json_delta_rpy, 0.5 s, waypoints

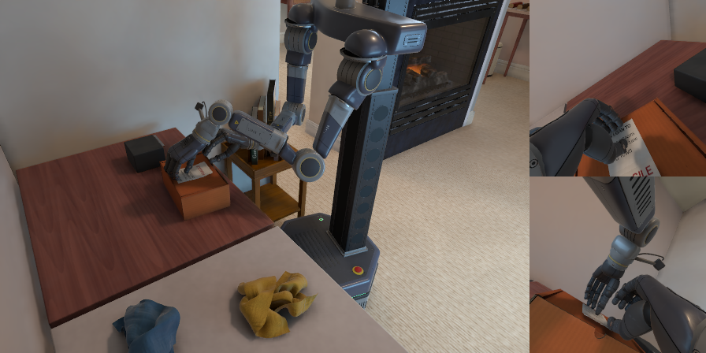R 512 82 123, 87 14 -47, 47 5 88, 22, tips 15 28 125, 21 65 126, 4 65 126, -12 66 122, -27 67 109. L 611 104 100, 9 -16 -98, -99 -15 -7, 22, tips 15 -31 124, 21 -68 125, 4 -67 124, -12 -68 121, -27 -71 109. Base. Camera 688 1120 748, -27 -78 -56, -94 33 0

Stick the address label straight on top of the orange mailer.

{"right": {"position": {"x": -5.4, "y": -59.9, "z": 31.7}, "rotation": {"roll": 0.0, "pitch": 0.1, "yaw": -0.1}, "thumb": {"thumb_x": 0.2, "thumb_y": 0.0, "thumb_z": 0.1}, "index": {"index_x": 0.0, "index_y": -0.4, "index_z": 0.0}, "middle": {"middle_x": 0.0, "middle_y": 0.1, "middle_z": 0.0}, "ring": {"ring_x": 0.0, "ring_y": -0.5, "ring_z": 0.0}, "little": {"little_x": 0.0, "little_y": 0.2, "little_z": -0.1}}, "left": {"position": {"x": -30.7, "y": -4.8, "z": 9.3}, "rotation": {"roll": -0.3, "pitch": 1.0, "yaw": 0.1}, "grip": 0.32, "thumb": {"thumb_x": 0.0, "thumb_y": 4.6, "thumb_z": 1.0}, "index": {"index_x": 0.0, "index_y": -0.1, "index_z": 0.0}, "middle": {"middle_x": 0.1, "middle_y": -4.7, "middle_z": 2.1}, "ring": {"ring_x": -0.1, "ring_y": -1.2, "ring_z": 0.1}, "little": {"little_x": 0.0, "little_y": 0.1, "little_z": 0.1}}, "base": {"forward": 0.1, "left": 0.4, "turn_left": 0.0}}
